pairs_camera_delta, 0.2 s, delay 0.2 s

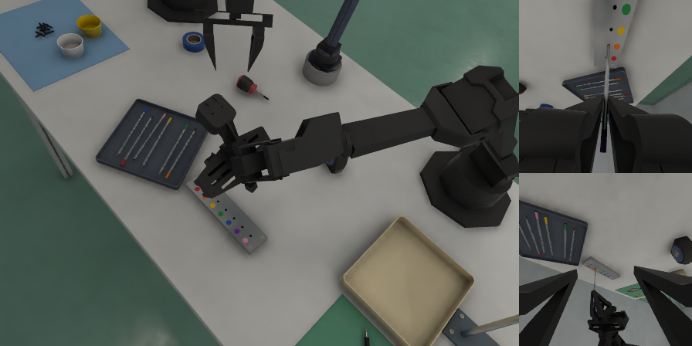R -56 -223 779, -6 92 38, 99 -1 17, 66. L -90 -16 699, -56 2 83, -66 59 -46, 3. Camera 713, 14 -53 -84

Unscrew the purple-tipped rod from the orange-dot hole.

R: position x=+0 y=+0 z=+0 rotation rx=+0.0 ry=-0.1 rz=+0.0 | L: position x=+0 y=+1 z=-1 rotation rx=+5.1 ry=-20.2 rz=-32.6 grip=-3
